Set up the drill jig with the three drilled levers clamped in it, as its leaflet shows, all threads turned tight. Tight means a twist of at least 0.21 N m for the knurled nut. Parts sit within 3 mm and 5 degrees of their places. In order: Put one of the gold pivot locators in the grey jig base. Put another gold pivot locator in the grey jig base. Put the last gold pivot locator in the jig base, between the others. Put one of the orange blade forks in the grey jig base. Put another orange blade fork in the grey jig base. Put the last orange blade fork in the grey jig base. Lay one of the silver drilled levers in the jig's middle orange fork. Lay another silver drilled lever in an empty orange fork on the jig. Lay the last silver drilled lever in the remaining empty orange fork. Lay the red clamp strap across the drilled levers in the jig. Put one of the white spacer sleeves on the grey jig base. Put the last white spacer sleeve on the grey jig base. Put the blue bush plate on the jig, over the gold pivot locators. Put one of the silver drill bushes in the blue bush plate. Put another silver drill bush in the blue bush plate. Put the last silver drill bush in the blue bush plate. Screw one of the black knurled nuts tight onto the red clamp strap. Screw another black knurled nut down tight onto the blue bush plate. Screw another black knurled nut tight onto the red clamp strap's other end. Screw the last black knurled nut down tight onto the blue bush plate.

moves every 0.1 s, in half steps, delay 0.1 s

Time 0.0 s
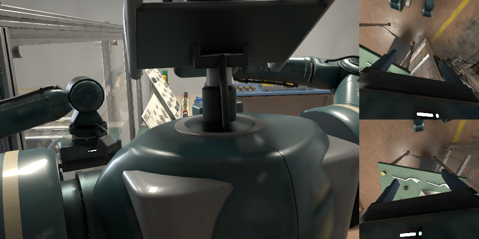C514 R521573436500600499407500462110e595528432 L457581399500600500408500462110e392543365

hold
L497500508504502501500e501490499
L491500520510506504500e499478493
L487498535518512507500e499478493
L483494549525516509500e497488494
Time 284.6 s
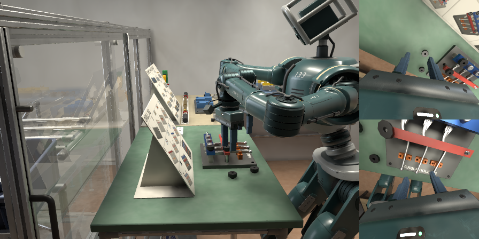C514 R562599573500600501456499590054e558542650 L539594511500600501466499594045e560551442

R505516387497468500500 L530500396500486500500
R505520390500468500500 L530502396500486500500
R503524400500466500500 L530502396499484499500
R502526412499466501500 L530502396499484499500
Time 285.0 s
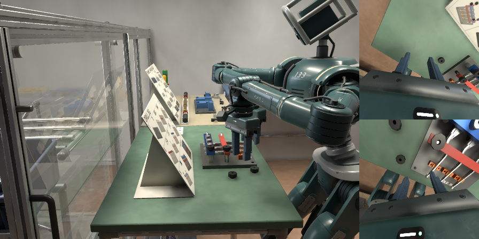C514 R563603549500600501436499577054e546544625 L545594489500600501456499590045e580551425

R501528432497468500500 L530502396499486499500
R501530449497468500500 L530502396500486500500
R499530467499472501500 L530502396499484501500
R500526483499478501500 L530502396497484500500
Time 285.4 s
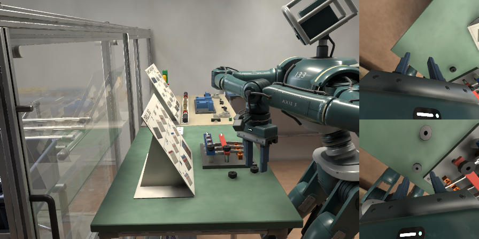C514 R563609536500600500420500559054e544548609 L551594467500600501446499584045e604550416

R500520494500486500500 L526502414499488499500
R499512499 L517500445500490500500
R499506499 L508500473500494500500
R500502500
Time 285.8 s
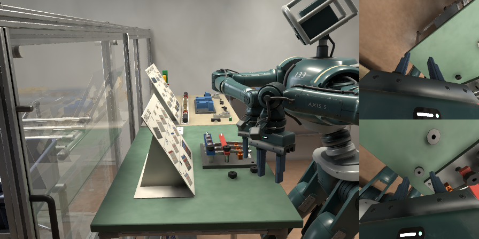C514 R563612535500600500415500552054e544550606 L556595452499600501439499579045e621548415

hold
hold
hold
R501510501
R500520503
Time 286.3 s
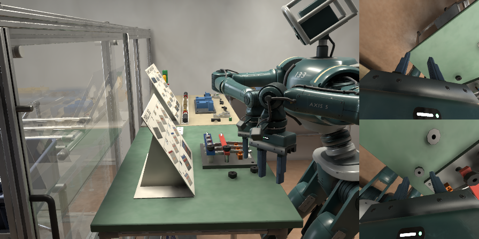C514 R563613535500600500415500553054e544551606 L556595451500600500439499579045e622547415

R500536503
R500544500
R501542499
R500530500
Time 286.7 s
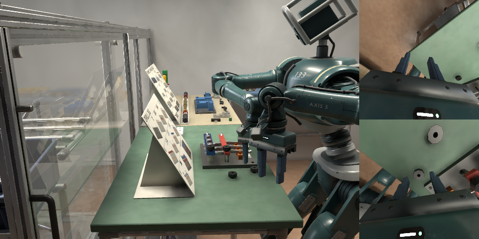C514 R564619535500600500415500553054e544554606 L556595451500600500439499579045e622547415

R500518500
R500510500
hold
hold
